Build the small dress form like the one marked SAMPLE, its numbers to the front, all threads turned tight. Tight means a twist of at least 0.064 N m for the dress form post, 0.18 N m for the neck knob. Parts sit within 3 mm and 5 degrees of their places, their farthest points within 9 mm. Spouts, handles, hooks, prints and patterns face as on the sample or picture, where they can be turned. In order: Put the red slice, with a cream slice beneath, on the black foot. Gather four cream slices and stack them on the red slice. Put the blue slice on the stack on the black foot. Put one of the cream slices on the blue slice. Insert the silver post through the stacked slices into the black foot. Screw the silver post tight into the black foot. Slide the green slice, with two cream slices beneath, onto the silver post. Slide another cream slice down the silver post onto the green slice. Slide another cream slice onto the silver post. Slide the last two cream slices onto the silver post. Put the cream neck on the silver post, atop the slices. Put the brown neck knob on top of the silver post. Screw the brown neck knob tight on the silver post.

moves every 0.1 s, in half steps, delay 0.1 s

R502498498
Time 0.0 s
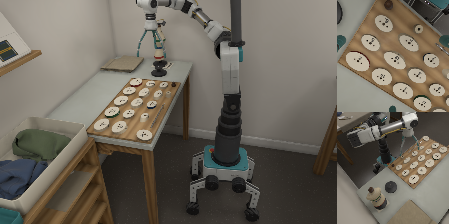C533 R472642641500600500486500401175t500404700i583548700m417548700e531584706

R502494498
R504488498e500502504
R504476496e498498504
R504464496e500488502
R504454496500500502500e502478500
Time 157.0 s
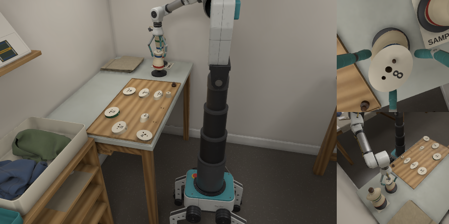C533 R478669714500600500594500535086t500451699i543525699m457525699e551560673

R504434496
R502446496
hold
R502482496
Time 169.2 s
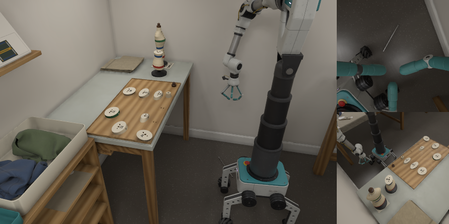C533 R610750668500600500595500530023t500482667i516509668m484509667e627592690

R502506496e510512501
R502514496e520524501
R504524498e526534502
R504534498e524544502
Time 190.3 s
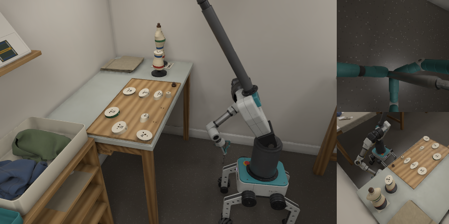C533 R614874671547584528577477440004t500486665i506503666m497503667e640749674

hold
hold
R502498498504498502500e490502503
R502502498508498501500e484504503
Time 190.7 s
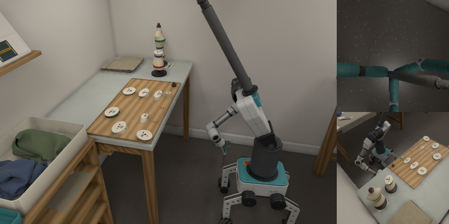C533 R614874671547583529577477440004t500486665i506503666m497503667e639749674

R500504500
R500504500e480502505
R500502500
R500502500
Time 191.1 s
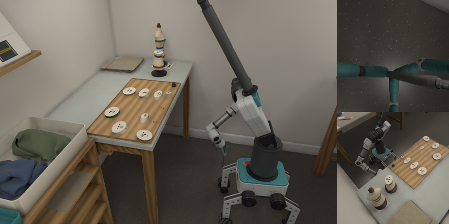C533 R614875671547583532577480440004t500486665i506503666m497503667e637749674

R502502498
R500502498
hold
hold
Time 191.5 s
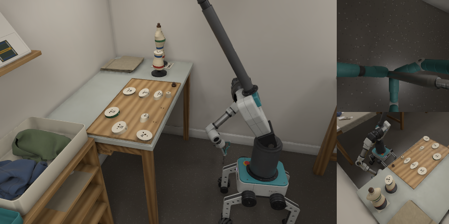C533 R614876671547583532577480440004t500486665i506503666m497503667e636749675

R500498500
hold
hold
Rt500505498i494496496m506493494
Rt500500499i499500500m501500500
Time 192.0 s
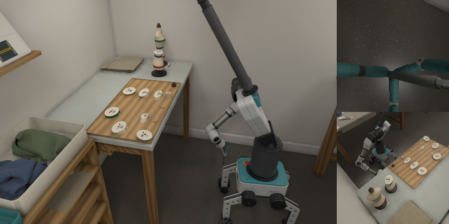C533 R614876671547583532577480440004t500486666i506503666m497503667e636749675

R498498500t500499500i501500500m499500500
Rt500499500i501501500m498501500
Rt500499500i501500500
R498498502
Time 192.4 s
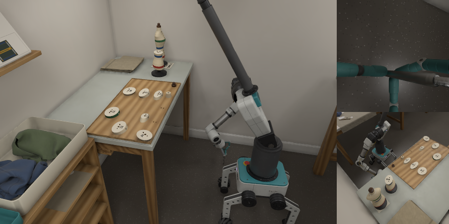C533 R614876671547583532577480440008t500484666i508505667m495504667e636749675

R496498502
R494498504
R496498504500500502500i500500499
R498496502496502506500
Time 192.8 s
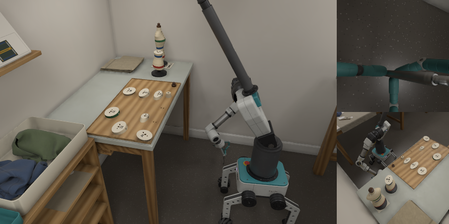C533 R613876672546583532577480440008t500483666i508505667m495504667e636749675

R500494500493502513500
R500490500489504519500
R500488500485504523500
R502486500484506527500
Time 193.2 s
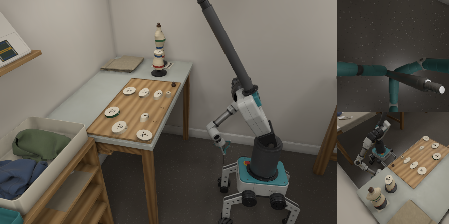C533 R612875672540588526578483439008t500483666i508505666m495504667e639744678

R502486500480506531500
R500484500478504534500
R500484500478504536500
R498484500478502536500t500501500
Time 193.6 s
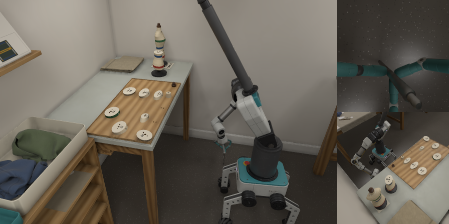C533 R612874671526595516578489439008t500483666i508505666m495504667e644736682

R500484500480502533500i502501501m499501500
R500486500482502531500m498501500
R500486498484502527500
R500490498487502521500t500501500i502501500m497501500
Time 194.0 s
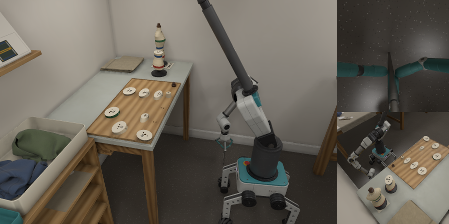C533 R610873670507600504579497438010t500484666i509505667m494505667e648723688

R500490500491500515500t500501501m495502500
R500494500495500508500t500502501i502501500
hold
Rt500501501
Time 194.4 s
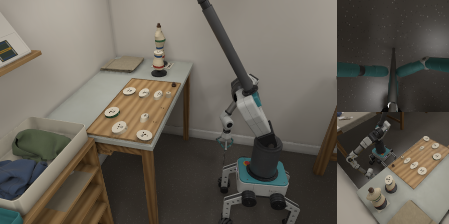C533 R609872670500600500579500438014t500486667i512507667m489507667e648720689

hold
hold
Rt500501500i499500500m501499500
Rt500505500i496498500m504497500
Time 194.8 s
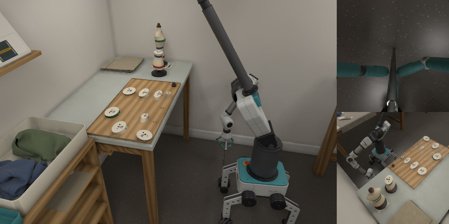C533 R610872670500600500579500438014t500487667i512507667m489507667e648720689

hold
Rt500505500i496498500m504497500
Rt500498500i502501500m504498500
Rt500497500m504498500
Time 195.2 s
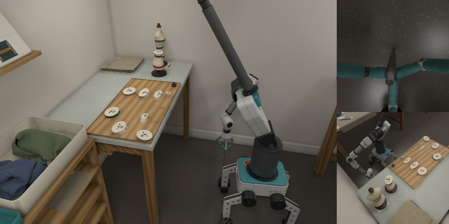C533 R610872670500600500579500438003t500492667i508505667m494503667e648720689

Rm504498500
R502494498t500507497i494496497m503498497
R502488498t500501500i500499500m500499500
R502480500t500504501i497498501m500499501
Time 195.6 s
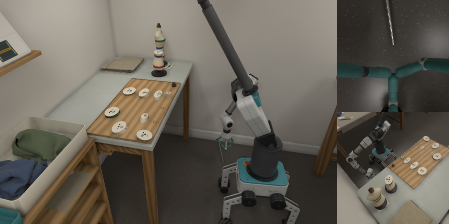C533 R610872670500600500579500438000t500492666i508504666m498502666e648720689

R500470500t500504501i497498502
R500464498
R500460498t500505499i495498500
R502468498t500503498i497499498m503498498
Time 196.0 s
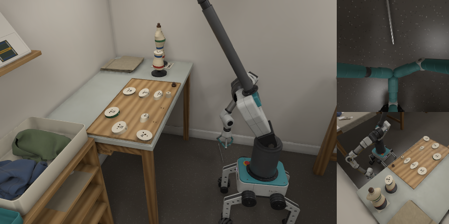C533 R610867670500600500579500438000t500494669i506503669m496503668e647715692

Rt500504497i496498497m505497497
R500490498
R500494498
hold
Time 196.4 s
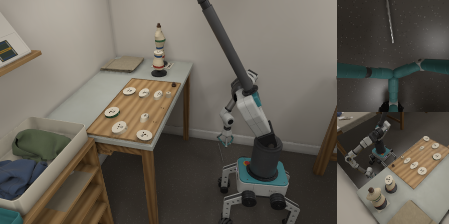C533 R610864670500600500579500438000t500495668i506503668m497503668e646713693

hold
R501516508500490500500t500502498i497498498m503498498
R499536516500480500500t500497499i501501499m498501499
R498558524500470502500t500491499i506504499m491505500
R496570530500462502500t500489500i508505500m488506500
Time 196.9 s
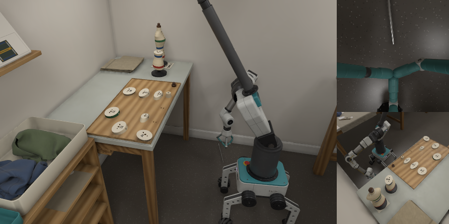C533 R610868672501600500582499443001t500492667i507504668m495503667e646716692

R496578534500458502500i507504500
R494580536502456500500
R494582536502456500500m499500500
R494582536502456500500
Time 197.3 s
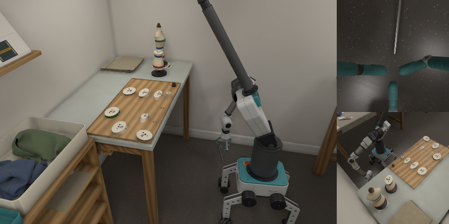C533 R609881677500600500593500464022t500482668i515509667m485509668e642727688

R494582536500456502500
R494580536500456502500
R496570532502460502500
R498556526502468500500
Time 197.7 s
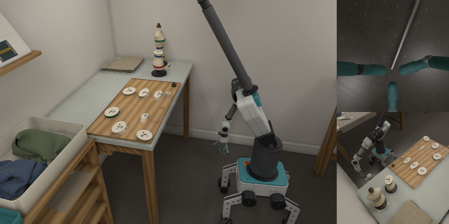C533 R608893683500600499599500484022t500482668i515509667m485509668e639736684

R499534516502478500500
R500516506
hold
hold
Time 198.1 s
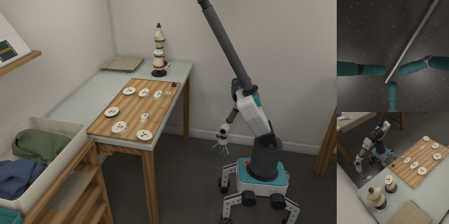C533 R608901686500600500600500499022t500482668i515509667m485509668e637743680

hold
hold
R506514502
R514532505
R518548507
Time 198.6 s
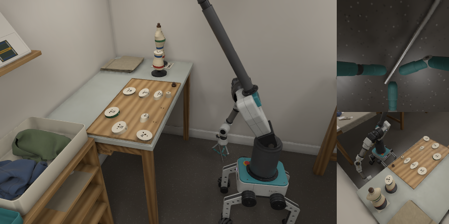C533 R608903686500600500600500500022t500482668i515509667m485509668e637746677

R520552507
R516546505
R510540501
R504530500
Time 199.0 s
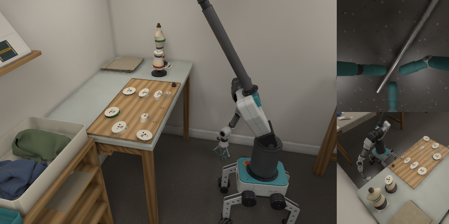C533 R611910688500600500600500499022t500482668i515509667m485509668e637753670

R502524498
R502518498
R500512498
R502506500
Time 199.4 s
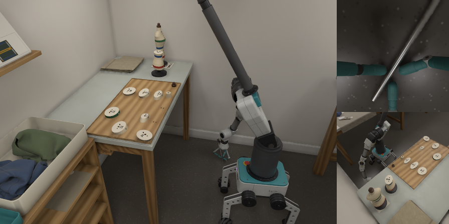C533 R611915688500600500600500500022t500482668i515509667m485509668e635759664

hold
hold
R500498498t500502500i498499500m503499500
Rt500504500i496498500m505498500
